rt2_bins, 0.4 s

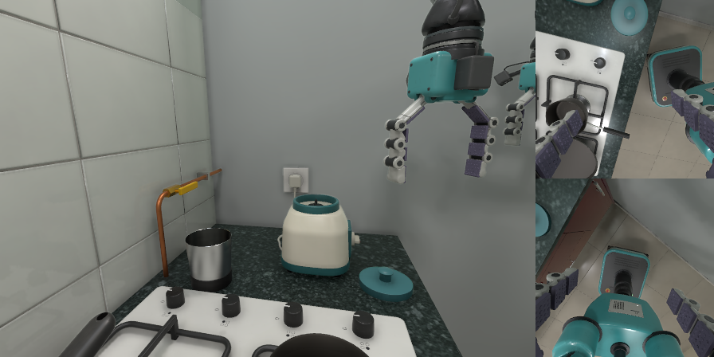R 423 79 301, 0 0 -100, 0 -100 0, 116. L 290 442 277, 1 0 -100, 2 -100 0, 116. Camera -31 744 361, 96 -18 -20, -19 -98 -3

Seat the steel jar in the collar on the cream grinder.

0 128 129 128 128 128 128 0 172 178 107 139 103 172 0
